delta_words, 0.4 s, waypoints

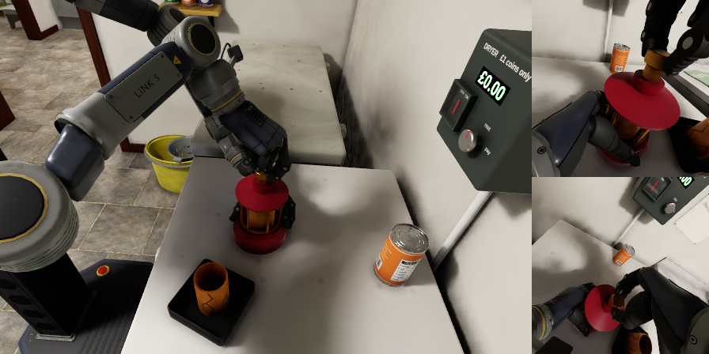R 11 371 441, 0 100 1, 95 0 -31, 22, tips 14 28 124, 24 66 125, 6 65 125, -10 42 56, -22 42 51. L 15 517 447, -8 64 -76, -100 -1 9, 96, tips 16 13 123, 21 -101 126, 5 -107 125, -12 -104 122, -28 -97 106. Base. Camera 556, 3 66 75, 100 -5 0

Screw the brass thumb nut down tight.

R down 1 away 2 tipnear 1 cw 27 close 14t501500500i500500500r500500500l500500501 L left 1 down 3 tipaway 0 close 8t493478504i500511502m500513501r501504501 B500500500
